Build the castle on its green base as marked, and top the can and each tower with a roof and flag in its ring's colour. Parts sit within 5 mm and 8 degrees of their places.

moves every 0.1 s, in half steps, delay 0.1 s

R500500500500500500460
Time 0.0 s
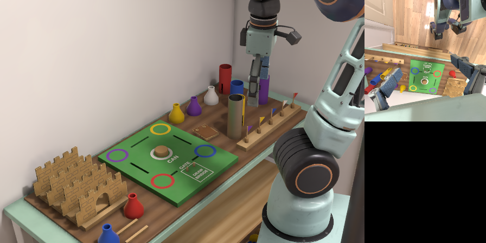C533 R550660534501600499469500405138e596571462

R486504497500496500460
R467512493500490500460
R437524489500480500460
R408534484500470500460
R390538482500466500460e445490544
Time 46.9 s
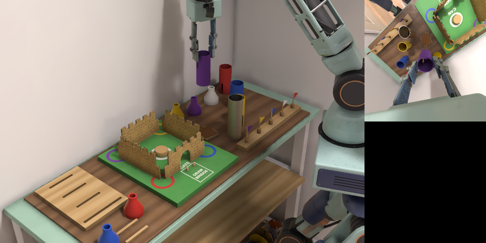C533 R516675626501600500409501458046e559583552

R396506430498520501500
R396508430498520501500
R396508430499520503500
R395508428499520503500
R396508430500518500500
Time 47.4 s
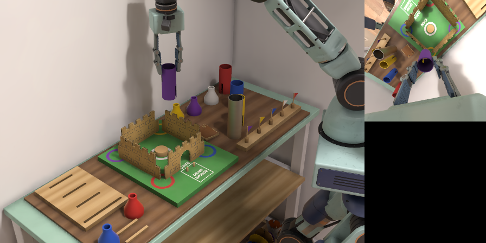C533 R487676606500600500403500475046e547590544

R397508432500518500500
R396512430499518503500
R398516433499520503500
R402526436499518503500
R410540440498516501500
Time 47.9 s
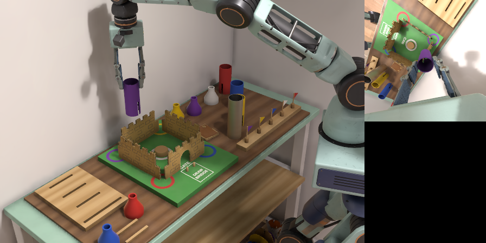C533 R462679589501600500400501491046e534606541

R436556458498512501500
R466570482499506503500
R487564494
R497548499
R500526500
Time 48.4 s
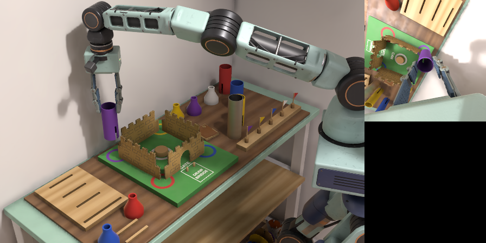C533 R445694577501600500400501502046e525624543

hold
R501498502
hold
hold
hold
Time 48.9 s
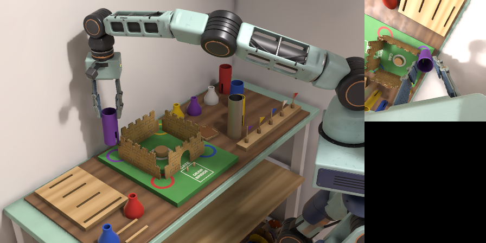C533 R445698577500600500400500502046e525624542

R503502501500502500500
R506504501
R508506502500502500500
R510506501
R510506501501502497500
R509504499e498502489
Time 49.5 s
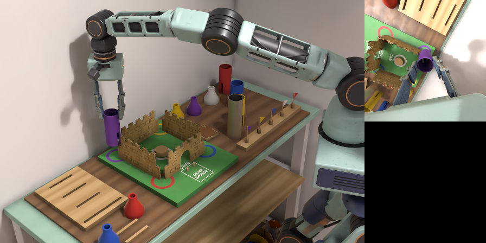C533 R447699578500600500400500503046e526621541

R504508499
R502508499
R500508500
R500508500
R500510500
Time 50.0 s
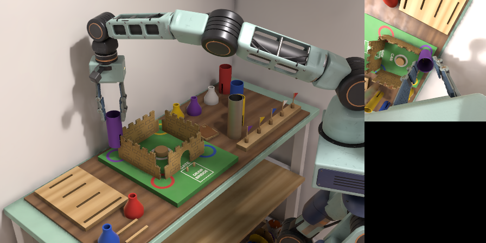C533 R448701578501600500400501504046e526622539

R500510500
R500510500
R500510500
R500512500
R500512500
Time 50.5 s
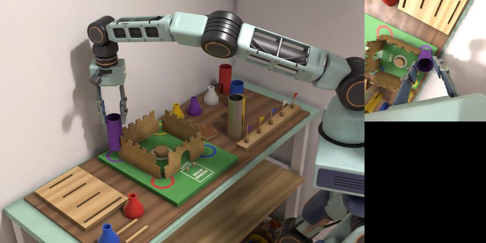C533 R448704578501600500400501504046e525623539

R500510500
R500510500
R500510500
R500510500
R500510500
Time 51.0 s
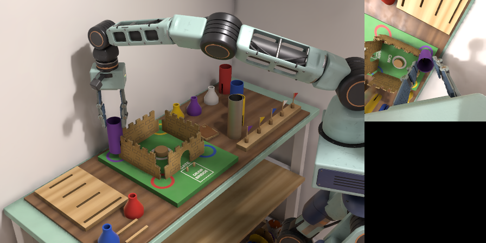C533 R448707578501600500400501504046e525624539

R500510500
R500510500
R500510500
R500510500
R500512500
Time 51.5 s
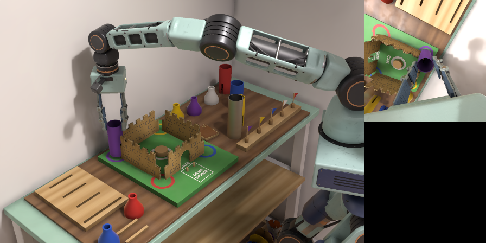C533 R448709578501600500400501504046e524625539

R502512499
R502510499
R500504500
hold
hold
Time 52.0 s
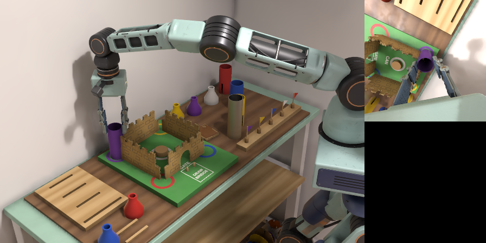C533 R448712578501600500400501504046e524626539

R500502500500502500512
hold
hold
hold
R500488500500498500508
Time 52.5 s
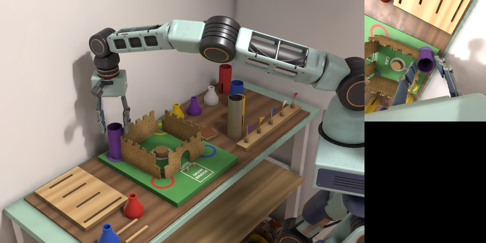C533 R448712578501600500400501505058e524626539

R501470502
R511450512500496500500
R525438531500492500500
R544438552500484500500
R562448572500476500500
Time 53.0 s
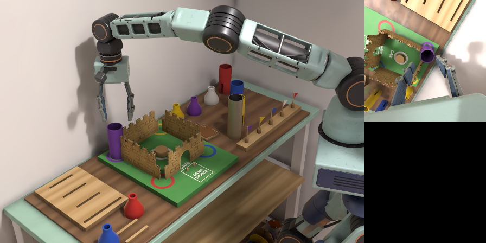C533 R450702581501600500400501501066e526620540

R574460586500474500500
R576470589500472500500e530454528
R576476589500472500500e528464532
R576478589502472499500
R580480591501470497500
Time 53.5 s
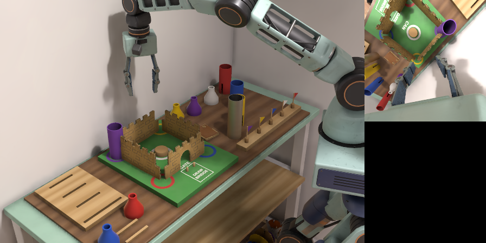C533 R469692603500600500403500477066e535606547

R579484589501470497500
R577488591500470500500
R577492591500470500500
R580496591502472499500
R577500591500472500500
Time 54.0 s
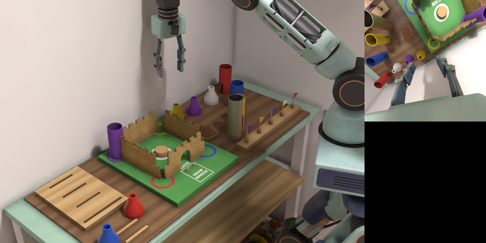C533 R491688628500600500413500450066e544600560

R578504592500470500500
R578510592502470499500e523514557
R579514589502472499500e523518557
R579514589500472500500e528524561
R580516591500472500500
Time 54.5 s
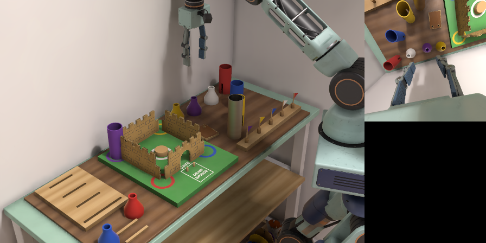C533 R514690655500600500432500427066e551602576

R577520591500472500500
R576526589503470501500
R575530587503470501500
R568538580501474502500
R559554571500480500500
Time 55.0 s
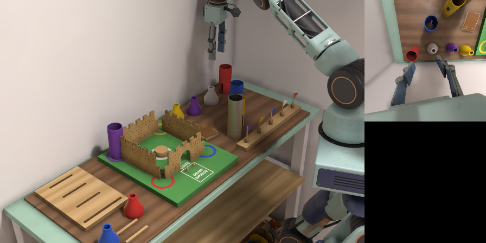C533 R535696679500600500454500411066e561613595

R541558547500486500500
R520550523503492501500
R504532507
hold
R500504500
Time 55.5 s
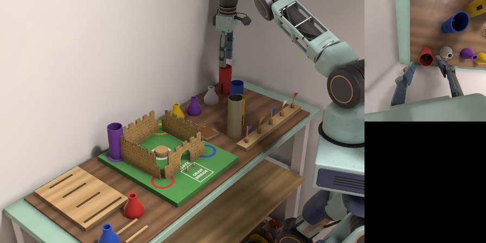C533 R542709688500600500463500407066e567625605

hold
hold
R499516496499500498500
R500532493
R501538494
R502528499500500500477
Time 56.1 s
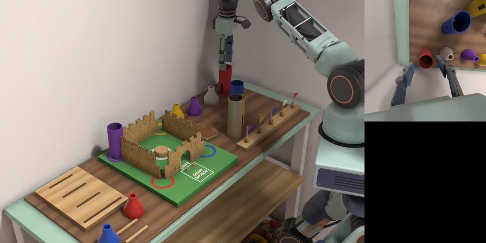C533 R543711687500600499463500407066e566625605

R500518500
R500506500
hold
hold
hold
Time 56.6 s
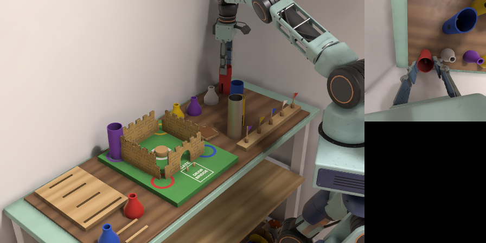C533 R543717687500600499463500407046e566627605

R500496500
R499480498
R498458494500502500500
R491430475500510500500
R481412453502516499500
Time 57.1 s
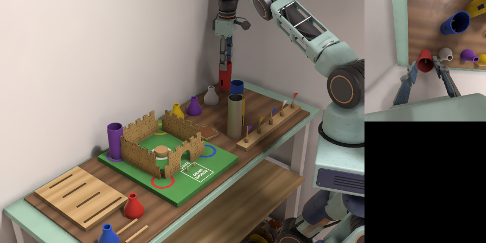C533 R542712686500600499462500407046e566624604

R470412429502524499500e470412429
R464424409499530498500
R460440400497534499500
R457450392497538499500
R455462388499540498500
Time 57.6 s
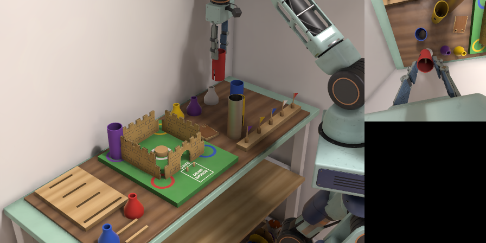C533 R533690663500600500438500421046e560601584

R454474387499540498500
R452484385498540501500
R453488382498540501500e490462413
R452490381497540499500
R450492382499540498500
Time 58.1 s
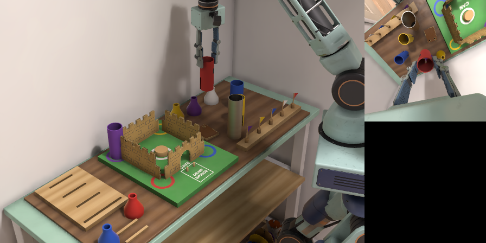C533 R522684635500600501415500447046e558586559

R454492384499540498500
R453492382498540501500
R453492382498542501500
R453490382497542499500
R451490383497542499500e505492435
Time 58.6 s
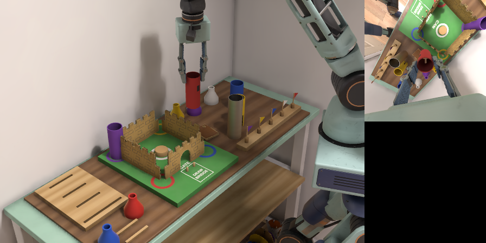C533 R508682600500600501401500486046e560579538

R452492385498540501500e503496436
R452494381498540501500
R453496382499542498500
R454500384499542498500
R451506383498540501500
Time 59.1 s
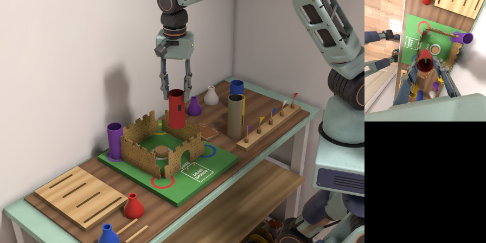C533 R495680568501600500403501525046e561578521

R456518390498538501500
R460532404498534501500
R473554434498524501500
R488568467498512501500e473530474
R495566489
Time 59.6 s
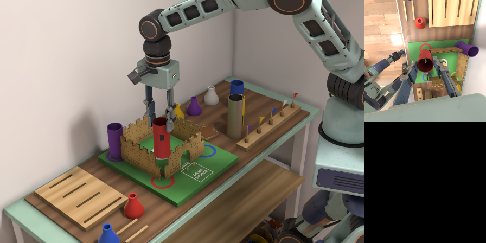C533 R485689543500600500414500551046e558583508

R499550498
R501526502
hold
hold
hold
R500500500
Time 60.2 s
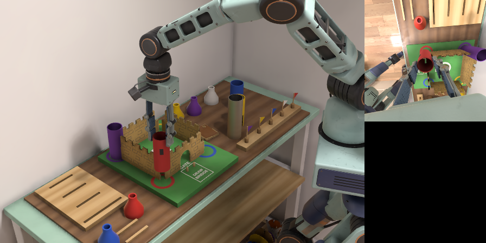C533 R485698543500600500415500552046e554587506

R499504503
R499508506502502499500
R497510507
R497508507
R498508504
R498508501
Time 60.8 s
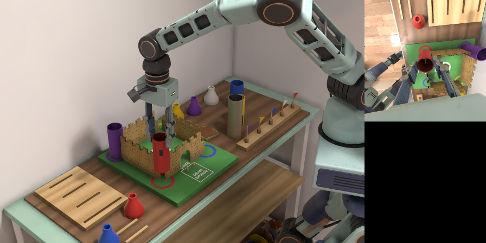C533 R484700544501600500415500553046e552589506

R500508500
R500508500
R500508500
R500510500
R500510500
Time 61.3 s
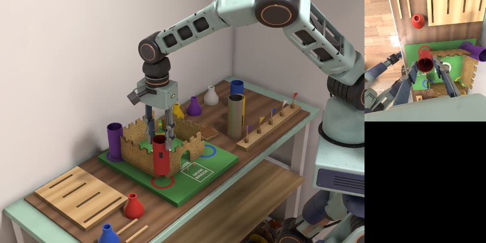C533 R484702544501600500415500553046e551590506

R500510500
R501510502
R501510502
R500512500
R500512500
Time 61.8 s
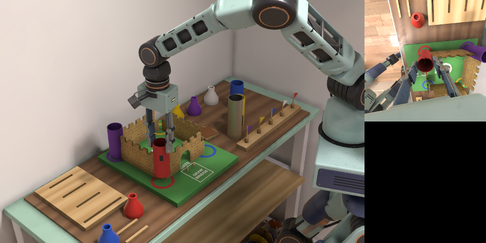C533 R484705544501600500415500553046e550591506

R500510500
R500510500
R502510499
R502510499
R500510500
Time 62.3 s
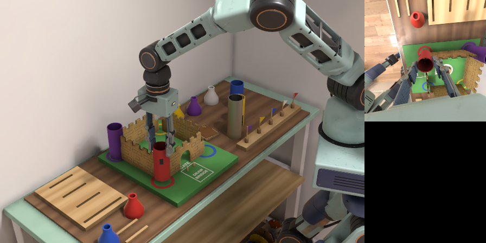C533 R484708544501600500415500553046e549592506

R498510501
R498510501
R500510500
R500510500
R500510500
